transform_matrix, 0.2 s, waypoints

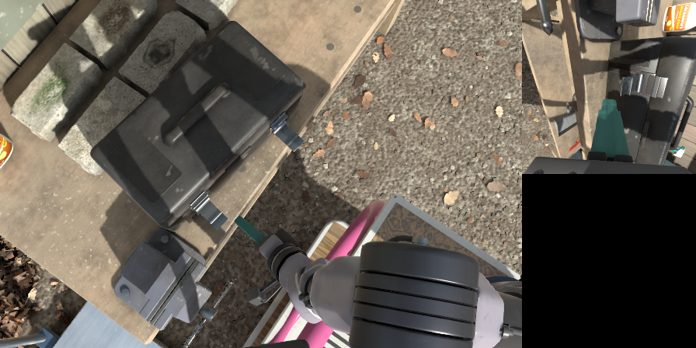R 111 403 92, 14 76 -64, 10 63 77, 0. Camera 8 289 1135, 19 13 -97, 57 -82 0
matrix: -0.986 0.096 0.139 0.111 0.168 0.629 0.759 0.403 -0.015 0.772 -0.636 0.092; gripper: 0.000

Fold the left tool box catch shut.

matrix: -0.988 0.099 0.122 0.091 0.157 0.636 0.756 0.416 -0.003 0.766 -0.643 0.074
